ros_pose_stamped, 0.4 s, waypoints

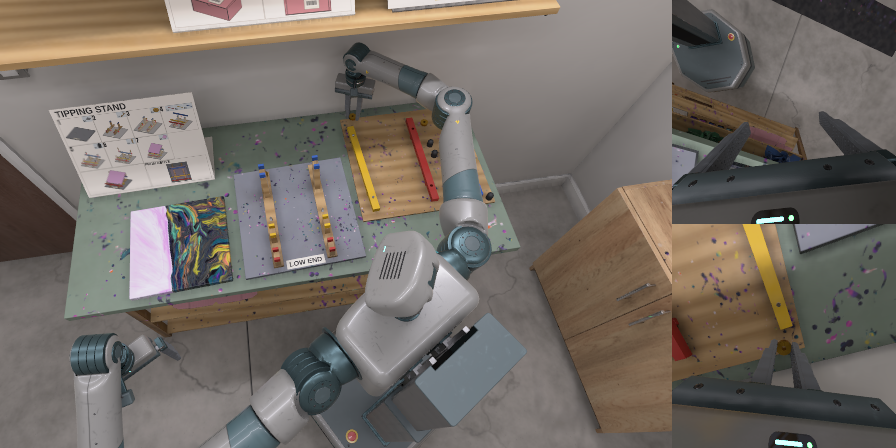R 726 -449 58, 1 0 -100, 80 60 0, 25. L 343 524 164, 0 0 -100, 0 100 0, 128. Base. Camera -43 283 1228, 35 -30 -89, -63 -77 1
right_pose: {position: {x: 0.7262, y: -0.4494, z: 0.0579}, orientation: {x: 0.450, y: 0.893, z: 0.001, w: 0.003}}
right_gripper: {position: 0.0251}
left_pose: {position: {x: 0.3427, y: 0.5239, z: 0.1636}, orientation: {x: 0.000, y: -1.000, z: 0.001, w: 0.001}}
left_gripper: {position: 0.1280}
base: {forward: 0.0000, left: 0.0000, turn_left: 0.000}

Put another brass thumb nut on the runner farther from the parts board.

right_pose: {position: {x: 0.6988, y: -0.3628, z: 0.1461}, orientation: {x: 0.450, y: 0.893, z: 0.001, w: 0.001}}
right_gripper: {position: 0.0001}
left_pose: {position: {x: 0.3427, y: 0.5238, z: 0.1636}, orientation: {x: 0.000, y: -1.000, z: 0.000, w: 0.001}}
